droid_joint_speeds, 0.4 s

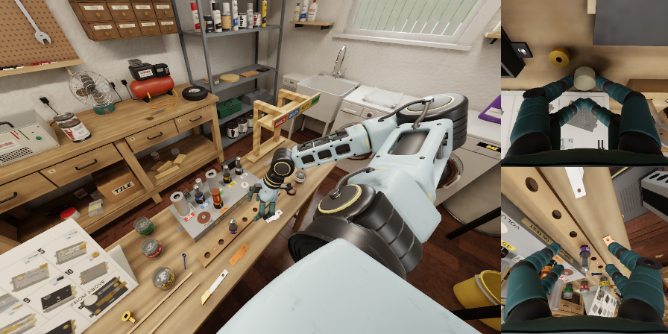R joints 34 105 -65 134 89 -43 -122, 319 -319 143, 17 28 -95, -86 51 0, 65, tips 18 -41 131, 19 41 131, -19 41 131, -19 -40 131. L joints 31 82 -68 91 74 -32 -74, 440 485 26, 38 -1 -93, 0 100 -1, 23, tips 19 20 129, 19 -19 131, -19 -5 128, -19 5 128. Torso joints 856. Base. Camera 108 -59 679, 49 -52 -70, -73 -69 0

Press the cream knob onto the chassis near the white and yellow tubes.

[0.00, 0.00, 0.00, 0.00, 0.00, 0.00, 0.00, 0.41, 0.000, 0.000, 0.000, 0.000, 0.000, 0.000, 0.000, 0.000, 0.000, 0.000, 0.000, 0.000, 0.09, 0.17, 0.11, 0.61, -0.34, -0.32, 0.49, 0.93, 0.000, 0.000, 0.000, 0.000, 0.003, -0.001, 0.000, 0.000, 0.000, 0.000, 0.000, 0.000, 0.000, 0.000, 0.000, 0.000]
